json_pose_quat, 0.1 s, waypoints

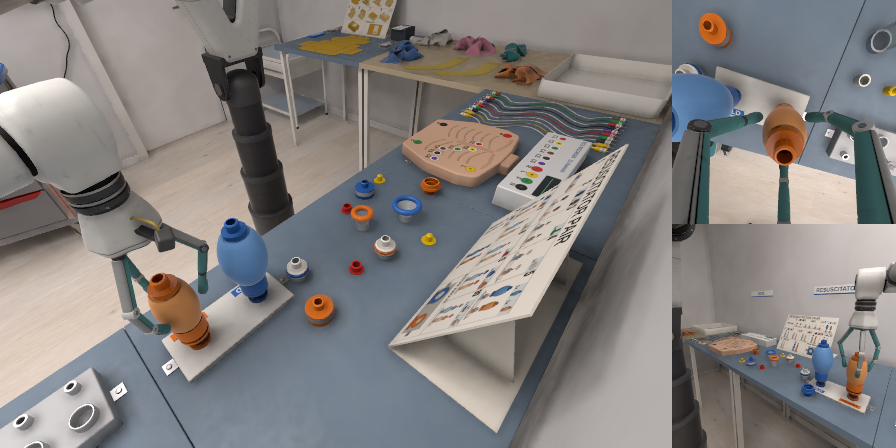R 441 -464 129, 0 0 -100, -23 -97 0, 74, tips 0 -43 199, 37 22 199, -38 22 200. Base. Camera 844 -484 540, -54 52 -67, 73 68 -6
{"arm": {"position": [0.441, -0.464, 0.129], "rotation": [0.001, 0.994, -0.113, -0.002], "gripper": 0.074, "thumb": [0.000, -0.043, 0.199], "index": [0.037, 0.022, 0.199], "middle": [-0.038, 0.022, 0.200]}, "base": [0.000, 0.000, 0.000]}

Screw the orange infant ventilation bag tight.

{"arm": {"position": [0.440, -0.464, 0.129], "rotation": [0.000, 0.982, 0.191, -0.002]}}
